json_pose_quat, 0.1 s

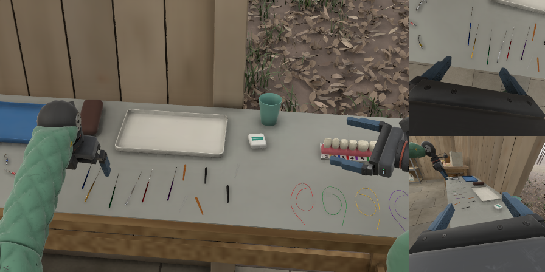R 515 -541 214, 98 21 -7, 22 -93 28, 110. L 981 -160 128, 20 -34 -92, -86 -51 0, 110. Camera 27 538 1069, 51 -62 -59, -77 -64 0
{"right": {"position": [0.515, -0.541, 0.214], "rotation": [0.027, 0.710, 0.180, 0.681], "gripper": 0.110}, "left": {"position": [0.981, -0.160, 0.128], "rotation": [0.100, 0.850, -0.486, 0.177], "gripper": 0.110}}

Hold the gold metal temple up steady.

{"right": {"position": [0.514, -0.545, 0.213], "rotation": [0.028, 0.720, 0.184, 0.669]}}
